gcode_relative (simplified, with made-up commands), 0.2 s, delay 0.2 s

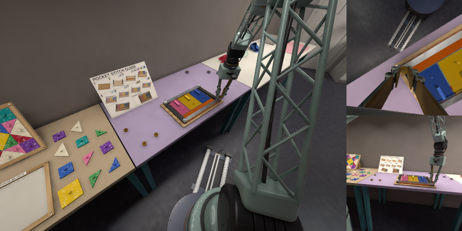R 743 -351 75, 0 0 -100, 25 97 0, 25. Base. Head -13 48. Camera 57 192 705, 66 -15 -74, -23 -97 0

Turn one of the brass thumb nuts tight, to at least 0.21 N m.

G91 G1 X-0.4 Y-0.2 Z0.4 A0.0 B0.0 C0.0 S39.9
